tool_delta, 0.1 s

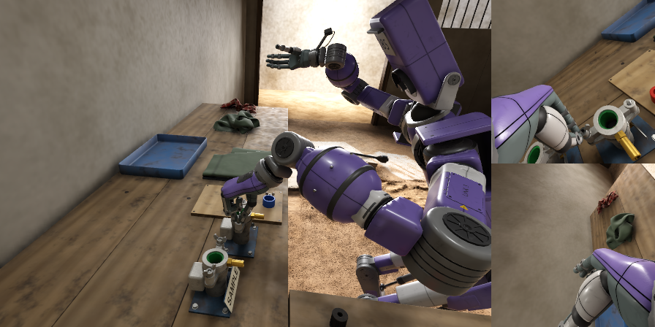R 107 67 1109, -98 -15 -12, -17 39 91, 96, tips 15 -12 123, 21 106 124, 4 106 125, -13 107 122. L -9 402 545, -5 100 0, 98 5 -18, 0, tips 16 -37 124, 17 -51 125, 6 -45 63, -10 -43 55. Base. Camera 520, 1 43 90, 100 -3 0

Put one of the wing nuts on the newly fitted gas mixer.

R500500500 L500498499500500509500t500499500i500501500m500500501r500500500 B500500500
